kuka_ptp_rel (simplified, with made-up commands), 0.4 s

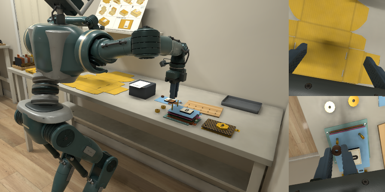R joints 51 113 -57 121 101 -80 -81, 267 -478 910, -1 1 -100, 100 4 -1, 18. L joints 109 45 -87 128 -92 92 -96, 400 139 1005, 38 1 -93, 3 -100 0, 110. Torso joints 317. Base. Camera -566 -916 1251, 76 55 -35, 60 -80 5

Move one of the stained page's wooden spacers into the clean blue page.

R: PTP_REL {A1 -1.03, A2 -0.71, A3 -2.30, A4 -0.06, A5 -1.78, A6 2.84, A7 0.26}
R: GRIP(12.3)
